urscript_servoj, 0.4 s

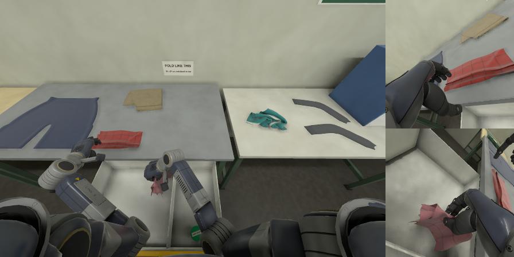R joints -76 28 45 73 12 -73 -60, 339 193 814, 0 0 -100, 0 100 0, 1, tips 16 40 123, 21 57 125, 4 55 125, -13 50 122, -28 52 109. L joints 5 7 48 110 -154 66 145, 428 462 942, 32 12 -94, -89 -32 -34, 69, tips 15 -5 124, 21 -89 125, 4 -89 125, -13 -90 121, -27 -92 108. Torso joints 637. Base. Head 0 50. Camera 110 2 1494, 64 0 -77, 0 -100 0
servoj([-1.3246, 0.4961, 0.7860, 1.2655, 0.2054, -1.2765, -1.0533]) # right
rq_move(253) # right
set_thumb([0.016, 0.040, 0.123]) # right
set_index([0.021, 0.057, 0.125]) # right
set_middle([0.004, 0.055, 0.125]) # right
set_ring([-0.013, 0.050, 0.122]) # right
set_little([-0.028, 0.052, 0.109]) # right
servoj([0.0833, 0.1171, 0.8335, 1.9184, -2.6865, 1.1553, 2.5350]) # left
rq_move(70) # left
set_thumb([0.015, -0.005, 0.124]) # left
set_index([0.021, -0.089, 0.125]) # left
set_middle([0.004, -0.089, 0.125]) # left
set_ring([-0.013, -0.090, 0.121]) # left
set_little([-0.027, -0.092, 0.108]) # left
set_torso([0.637])
set_base([0.000, 0.000, 0.0000])
set_head([0.0026, 0.8700])

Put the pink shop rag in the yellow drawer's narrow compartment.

servoj([-1.3173, 0.4111, 0.8030, 1.3227, 0.2705, -1.2858, -1.0936]) # right
rq_move(255) # right
set_thumb([0.018, 0.061, 0.114]) # right
set_index([0.021, 0.043, 0.120]) # right
set_middle([0.004, 0.048, 0.122]) # right
set_ring([-0.013, 0.050, 0.121]) # right
set_ring([-0.013, -0.089, 0.121]) # left
set_little([-0.027, -0.092, 0.109]) # left
set_base([0.000, 0.000, -0.0002])
